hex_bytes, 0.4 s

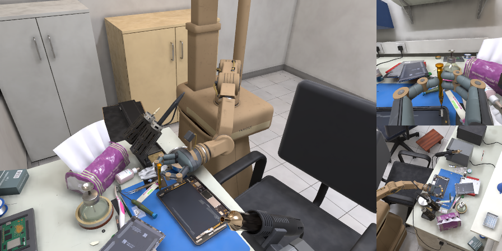R -78 493 514, -81 -2 -59, -59 0 81, 2, tips 0 -7 107, 10 9 110, -10 9 110. Camera 1337, 0 55 83, 100 0 0

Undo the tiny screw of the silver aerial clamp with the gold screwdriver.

8007FF801B9E7FD7FAFFF800800800800800800800800800
